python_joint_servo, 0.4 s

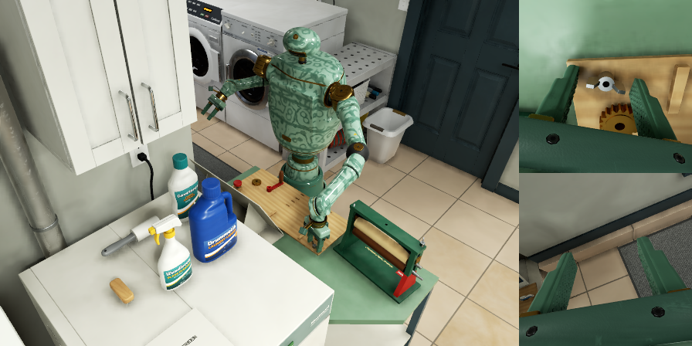R joints -51 19 50 127 -129 46 -29, 240 -531 875, 74 -16 -65, -21 -98 1, 62. L joints 73 52 -80 52 -121 87 -42, 539 501 826, 0 0 -100, -28 -96 0, 52. Torso joints 327. Base. Camera 1540 1156 2098, -57 -55 -61, -70 71 1
right.servo_j([-0.896, 0.330, 0.878, 2.210, -2.256, 0.799, -0.510])
right.gripper.move(0.062)
left.servo_j([1.266, 0.904, -1.395, 0.899, -2.116, 1.514, -0.735])
left.gripper.move(0.052)
torso.move(0.327)
base.move(0.000, 0.000, 0.000)

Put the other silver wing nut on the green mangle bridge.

left.servo_j([1.267, 0.902, -1.395, 0.895, -2.116, 1.515, -0.737])
left.gripper.move(0.000)
